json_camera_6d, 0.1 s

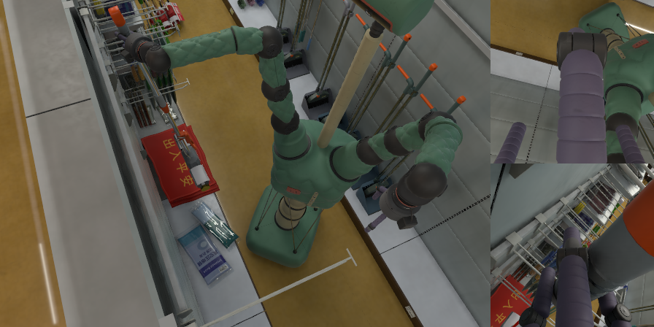R -412 -429 1206, -63 -48 61, 10 -83 -54, 44. L 370 147 960, -5 46 89, -93 -34 13, 102. Camera 1564, 5 -46 -89
{"right": {"position": [-0.412, -0.429, 1.206], "rotation": [-0.771, 0.278, -0.573, 0.103, -0.834, -0.543], "gripper": 0.044}, "left": {"position": [0.370, 0.147, 0.960], "rotation": [-0.363, 0.820, -0.442, -0.931, -0.344, 0.125], "gripper": 0.102}}

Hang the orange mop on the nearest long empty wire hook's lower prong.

{"right": {"position": [-0.387, -0.441, 1.206], "rotation": [-0.776, 0.287, -0.562, 0.095, -0.827, -0.554], "gripper": 0.034}, "left": {"position": [0.370, 0.147, 0.960], "rotation": [-0.363, 0.819, -0.444, -0.930, -0.345, 0.124], "gripper": 0.102}}
